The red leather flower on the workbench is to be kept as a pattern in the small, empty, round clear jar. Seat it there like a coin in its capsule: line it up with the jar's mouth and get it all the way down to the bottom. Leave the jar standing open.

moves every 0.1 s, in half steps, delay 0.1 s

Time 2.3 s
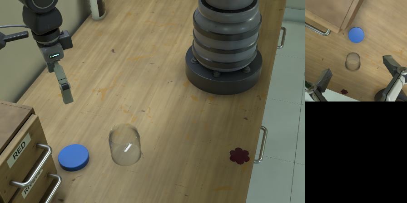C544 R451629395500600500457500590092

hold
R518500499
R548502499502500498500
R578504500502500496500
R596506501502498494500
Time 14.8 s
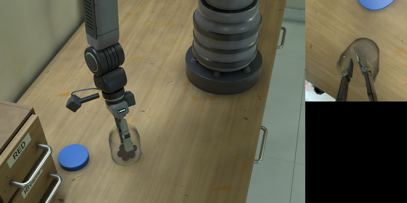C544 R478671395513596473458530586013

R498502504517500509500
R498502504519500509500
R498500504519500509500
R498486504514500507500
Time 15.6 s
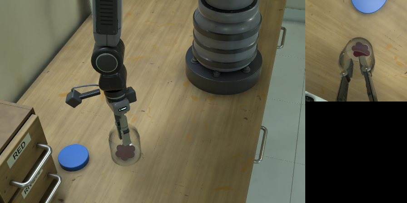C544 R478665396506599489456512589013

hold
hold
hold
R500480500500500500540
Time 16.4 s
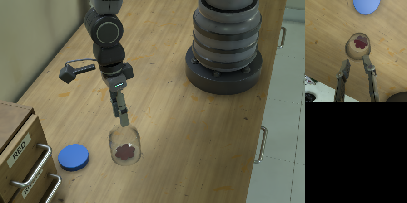C544 R477650397505599489456512589030

R500450500500502500540
R500472500500500500540
R500490500500500500540
hold
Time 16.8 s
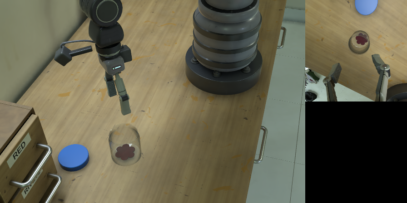C544 R477641397505599489457512589065

hold
hold
hold
hold
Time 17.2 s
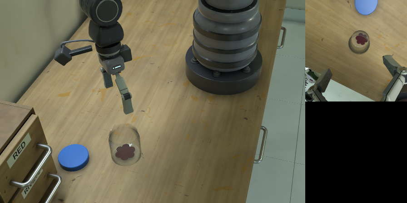C544 R477641397505599489457512589092

hold
hold
hold
hold
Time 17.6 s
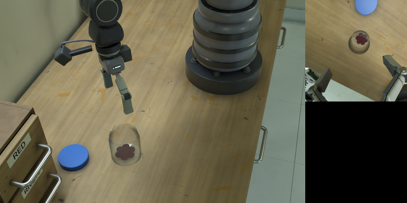C544 R477641397505599489457512589092

hold
hold
hold
hold
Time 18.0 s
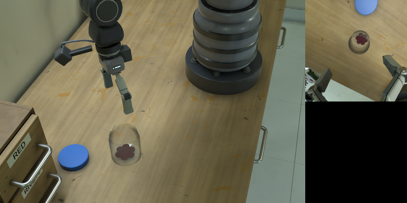C544 R477641397505599489457512589092

done
